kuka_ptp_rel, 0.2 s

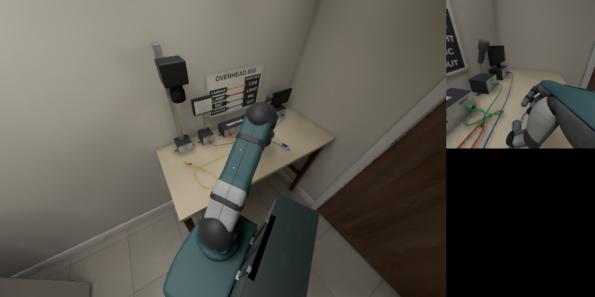R joints 86 46 101 -23 53, 143 -682 955, 51 -43 -74, -59 -81 6, 20, tips 16 22 106, 17 72 108, 7 44 74. Torso joints 677. Base. Head -59 47. Camera -19 104 1629, 36 -59 -73, -86 -52 0

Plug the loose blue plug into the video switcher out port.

PTP_REL {A1 4.00, A2 0.65, A3 -0.38, A4 0.35, A5 1.44}
